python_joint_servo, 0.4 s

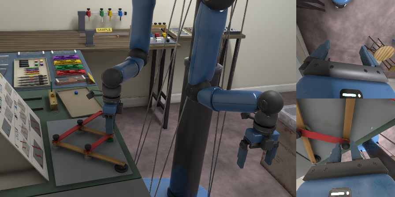R joints -39 -2 102 0 -101 -102, 350 -1 871, 0 0 -100, -64 -77 0, 31. L joints 90 -10 123 0 -113 -20, 80 498 938, 0 0 -100, -94 34 0, 94. Torso joints 770. Base. Camera 925 1015 1604, -53 -72 -45, -82 56 7
right.servo_j([-0.675, -0.029, 1.789, -0.005, -1.760, -1.774])
right.gripper.move(0.031)
left.servo_j([1.570, -0.168, 2.142, 0.000, -1.974, -0.351])
left.gripper.move(0.094)
torso.move(0.770)
base.move(0.000, 0.000, 0.000)

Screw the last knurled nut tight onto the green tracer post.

right.servo_j([-0.675, -0.030, 1.788, -0.004, -1.756, -2.663])
